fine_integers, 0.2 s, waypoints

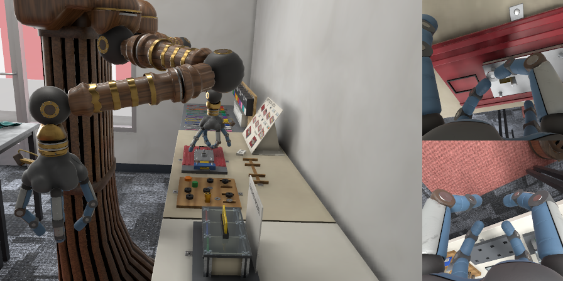R 48 -720 199, 0 0 -100, 94 34 0, 60, tips 0 -40 179, 40 0 179, 0 40 179, -40 0 179. L 439 358 57, -1 0 -100, 51 -86 -1, 15, tips 0 17 163, 121 0 174, 0 -18 163, -122 0 174. Base. Camera 349 -1459 644, 5 96 -29, 100 -3 5
4753,-72012,19886,17994,25739,23,5984,0,-3983,17870,3959,3,17876,-1,3960,17875,-3967,2,17875,43908,35841,5655,-30254,-8221,79,1550,0,1746,16267,12077,-6,17430,35,-1764,16270,-12234,-8,17394,0,0,0

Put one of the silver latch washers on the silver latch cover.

4759,-72006,19889,17997,25744,32,5969,0,-3942,17904,3957,3,17937,-1,3958,17936,-3961,2,17936,43923,35764,5115,-30336,-8244,-29,70,0,1360,16013,12084,-6,17423,34,-1191,15915,-12197,-8,17413,-2,9,1
